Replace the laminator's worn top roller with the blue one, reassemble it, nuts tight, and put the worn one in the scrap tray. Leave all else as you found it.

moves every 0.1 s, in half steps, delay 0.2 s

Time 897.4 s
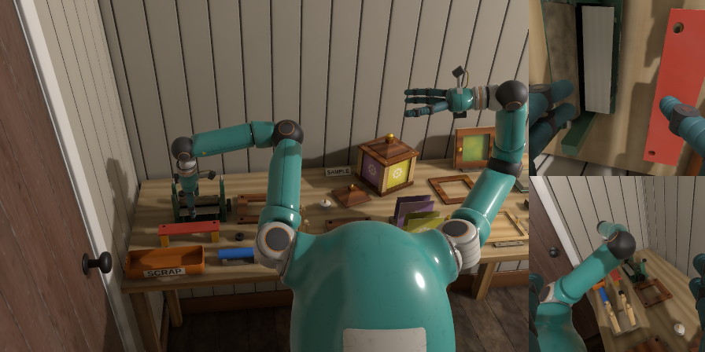C535 R591646530405519523526516595126t500425646i512574647m488574647e669703539 L439742563498598522508522403075t500547645i512455647m488455647e514679550

L508492534512500501500e508496496
L503496516
hold
hold
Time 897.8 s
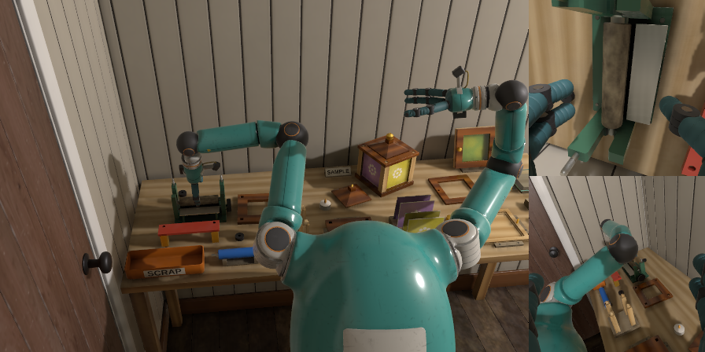C535 R591646530405519523526516595126t500425646i512574647m488574647e669703539 L441740571497595531508531405075t500547645i512455647m488454647e517679550

hold
L498520506t500491500i500508500m500508500
L497540512t500487500i500512500m500512500
L497550514t500488500i500512500m500512500
L499550516t500488500i500512500m500512500
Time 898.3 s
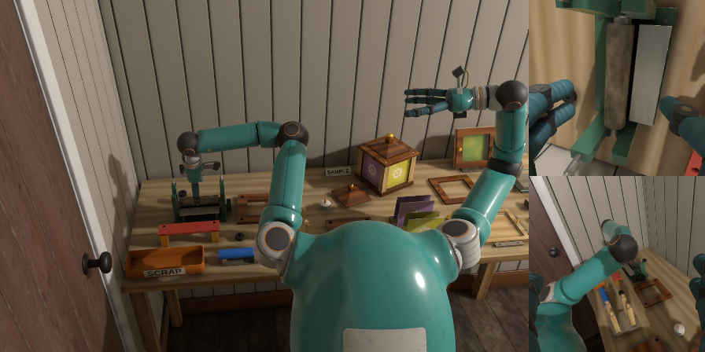C535 R591646530404519523526516595126t500425646i512574647m488574647e669703539 L441743572497595531508531405067t500542645i512458647m488458647e516682551

L499538512t500489500i500512500m500512500
L500524508t500489500i500512500m500512500
L500512504t500488500i500512500m500512500
Lt500497499i500503499m500503499
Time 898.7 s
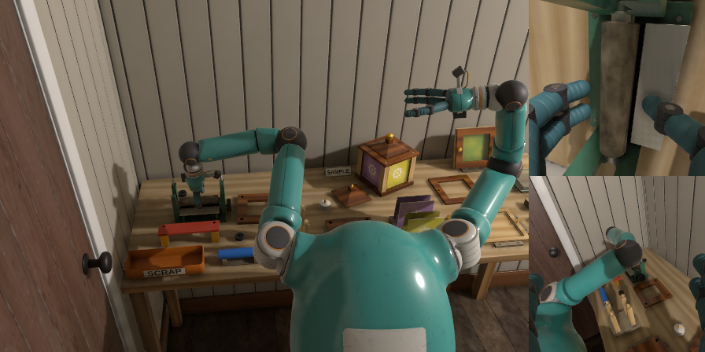C535 R591646530405519523526516595126t500425646i512574647m488574647e669703539 L440752575497595530508531405038t500527645i512473647m488473647e516687553

Lt500488495i500510496m500510496
Lt500476488i500519492m500519492
Lt500469484i500525490m500525490
Li500524490
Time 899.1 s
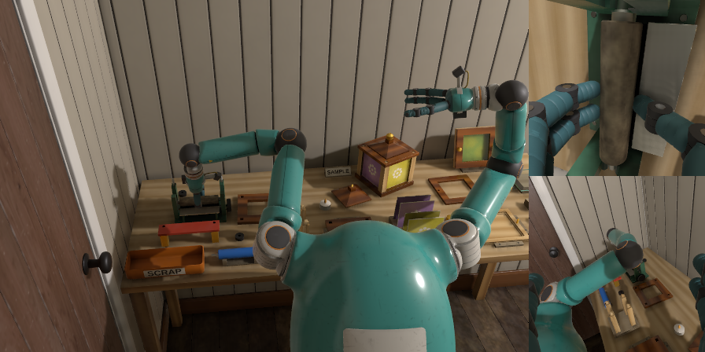C535 R591646530405519523526516595126t500425646i512574647m488574647e669703539 L440753575497595531508531405025t500521644i512479646m488479646e516687554

Lt500470485i500525490m500525490
hold
hold
L500496498
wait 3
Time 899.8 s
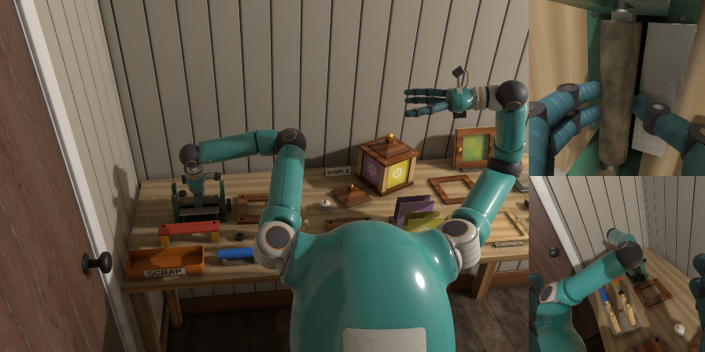C535 R591646530405519523526516595126t500425646i512574647m488574647e669703539 L440753575497595531508531405023t500520644i512480646m488480646e516687553

L500478500
L500454500
L500432498e501462482
L500420498e499456478
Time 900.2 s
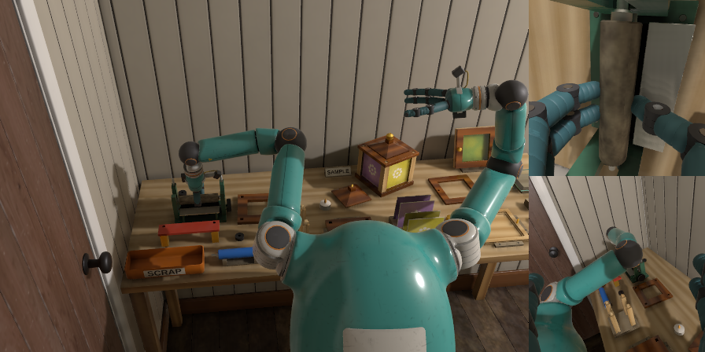C535 R591646530405519522526516595126t500425646i512574647m488574647e669703539 L440748575497595531508531405023t500520644i512480646m488480646e516685553

L500414500
L500418500e499480490
L500436500e496496500
L500458500e496498500
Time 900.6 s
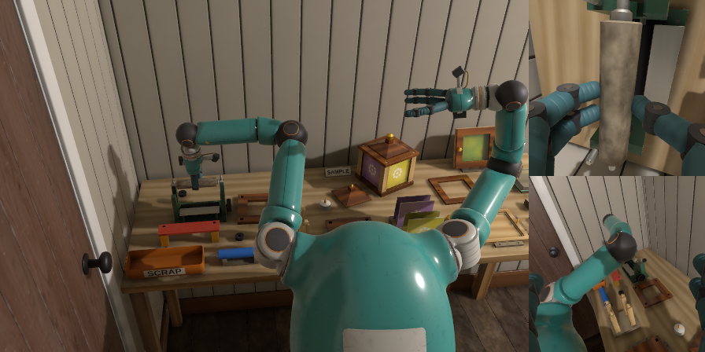C535 R591646530405519522526516595126t500425646i512574647m488574647e669703539 L440733575497595531508531405023t500520644i512480646m488480646e516678549

L500480500e498496498
Le498496498
L500498500
hold
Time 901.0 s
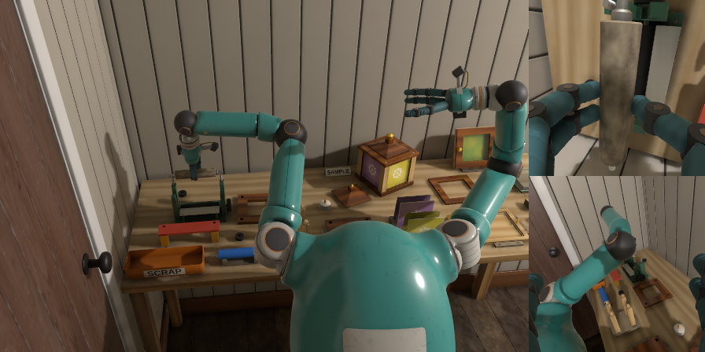C535 R591646530405519523526516595126t500425646i512574647m488574647e669703539 L440725575497595530508530405023t500520644i512480646m488480646e515677549

hold
hold
L500500500
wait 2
L500500500 B497500500
B488498500
B476496500
B463494501
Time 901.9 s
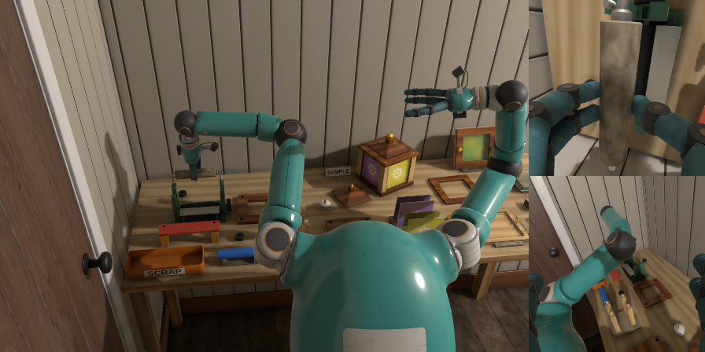C535 R591647530405519522526516595126t500425646i512574647m488574647e669703537 L440726575497595530508530405023t500520644i512480646m488480646e516677547

B452492501
B445491501
B440490501
B438490501
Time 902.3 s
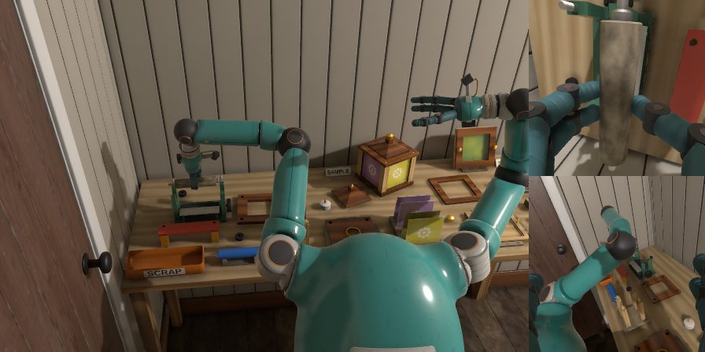C535 R593646512404519522525516595126t500425646i512574647m488574647e672703518 L443725557497595530508530405023t500520644i512480646m488480646e518677527

B438490501
B442490501
B448491501
B457493500
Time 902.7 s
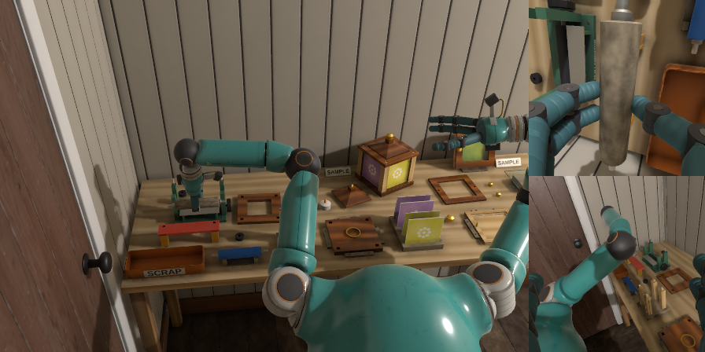C535 R597646485404519522525516596126t500425646i512574647m488574647e676703492 L446725529497595531509531405023t500520644i512480646m488480646e522677500

B467495500
B480497500
L500502504 B492499501
hold
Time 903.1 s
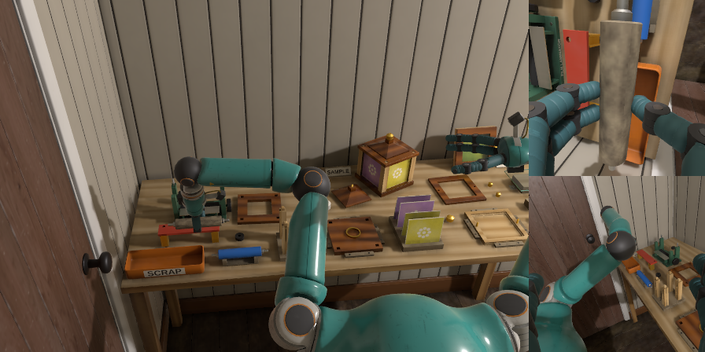C535 R600646468404519522525515596126t500425646i512574647m488574647e678703479 L449725513497595531509531405023t500520644i512480646m488480646e524677487

hold
hold
hold
hold
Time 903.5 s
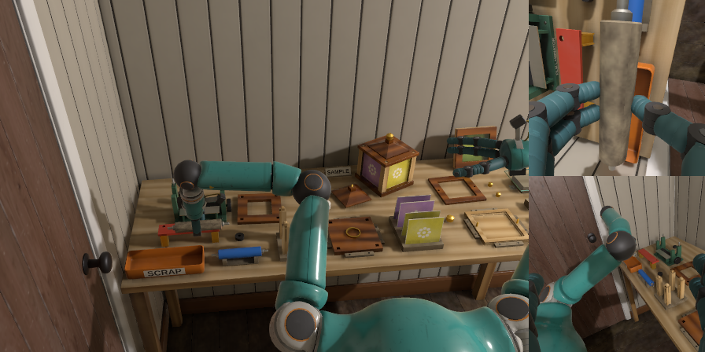C535 R600647468404519522525516596126t500425646i512574647m488574647e678703477 L449726511497595530509531405023t500520644i512480646m488480646e524677485

hold
L480512501502500500500
L456526502
L430542502504500500500
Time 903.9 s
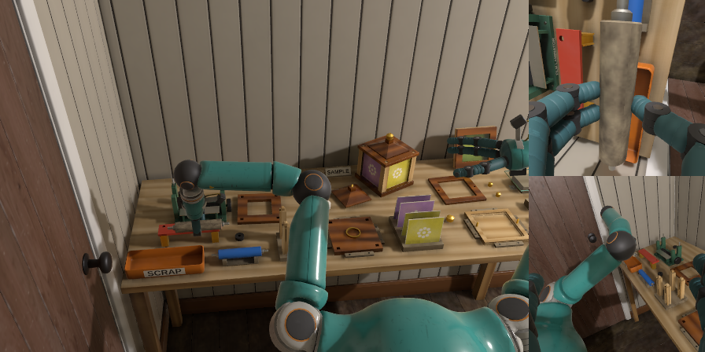C535 R600646467404519522525516596126t500425646i512574647m488574647e678703477 L449725511497595531509531405023t500520644i512480646m488480646e523677485

L414552503506500500500
L408556501508502500500e411518509
L414552501508502502500e416518503
L434538500506500502500e438516501
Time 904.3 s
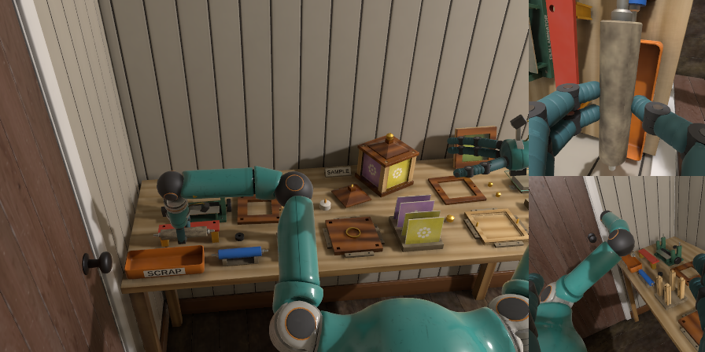C535 R600646467404519522525516596126t500425646i512574647m488574647e678703477 L435734512497594533509533406023t500520644i512480646m488480646e511680488

L458524502
L480510501
L494502500
hold
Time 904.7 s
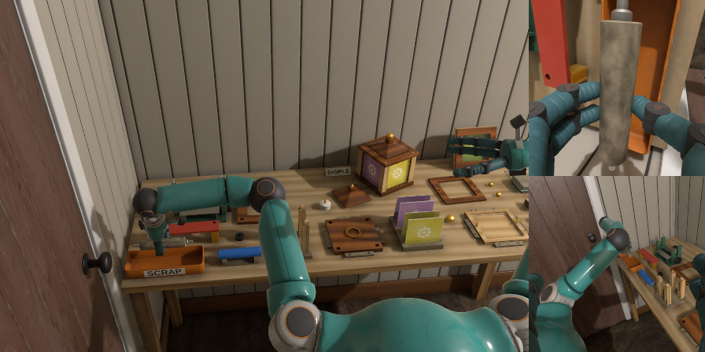C535 R600646467404519522525516596126t500425646i512574647m488574647e678703477 L420743512497593537508537407023t500520644i512480646m488480646e496684488

hold
L502506502492498504500t500475489i500522491m500522491
L504514504481498509500t500478491i500520492m500520492
L506522508471498512500t500481492i500518493m500518493
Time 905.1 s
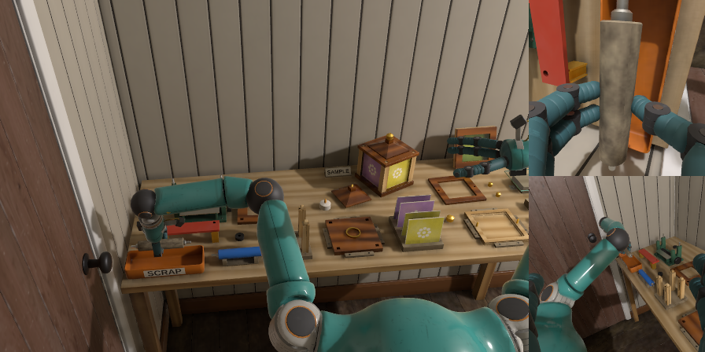C535 R600646467404519522525516596126t500425646i512574647m488574647e678703477 L420744512496594535508535407023t500520644i512480646m488480646e497685489

L505526510465496514500t500482493i500516494m500516494
L505530510463496516500t500483494i500515495m500515495
L506532508465496516500t500484494i500514495m500514495
L504534506471496514500t500484494
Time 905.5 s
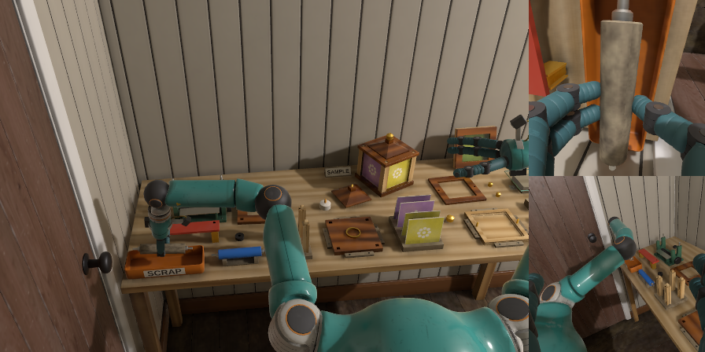C535 R600646467404519522525516596126t500425646i512574647m488574647e678703477 L421750513485598511508512401024t500521644i512480646m488480646e503696494

L504534504479498509500i500513496m500513496
L502532502490500503500t500485495e506524504
L500526500m500512496e502514502
L500514500i500512496e504506500
